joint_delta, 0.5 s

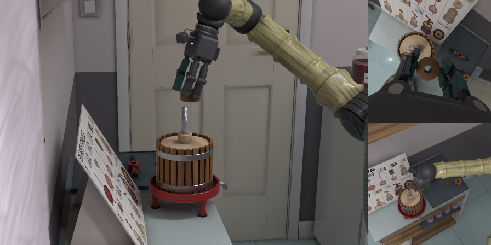R joints 148 56 61 115 109 87 57, 638 -282 312, 33 -3 -94, -7 -100 0, 52. Torso joints 423. Camera 1324 1150 685, -41 -87 -28, -90 43 1

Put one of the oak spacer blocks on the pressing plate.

R496461517486524486489490
